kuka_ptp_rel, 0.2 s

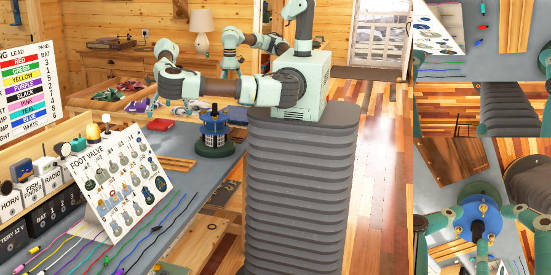R joints 97 60 -80 120 -124 127 68, 406 -295 1082, 1 0 -100, -62 78 0, 59, tips 0 -38 146, 33 19 147, -32 19 146. L joints 95 30 -80 95 -130 128 -41, 512 135 1084, 0 0 -100, 48 -88 0, 142, tips 0 88 144, 76 -44 143, -76 -44 143. Torso joints 401. Base. Camera -234 1593 1601, 35 -86 -36, -93 -37 -1

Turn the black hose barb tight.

R: PTP_REL {A1 0.47, A2 1.56, A3 -0.11, A4 0.56, A5 0.14, A6 0.36, A7 -1.17}
R: GRIP(59.7)
L: PTP_REL {A1 0.00, A2 -0.03, A3 -0.02, A4 -0.07, A5 0.00, A6 -0.01, A7 -0.03}
